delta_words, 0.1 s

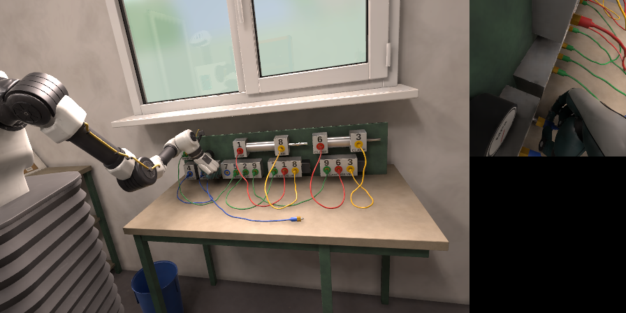R -174 440 1156, -19 89 42, 89 34 -31, 1, tips 17 35 106, 19 56 107, 7 46 62, -10 43 56, -22 42 51. Base. Camera 478, -4 29 96, 99 14 0

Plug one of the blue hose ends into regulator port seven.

R right 1 up 2 away 8 tipnear 1 cw 4 tipleft 1 close 1t506526482i506476480m500500500r500500500l500500500 B500500500
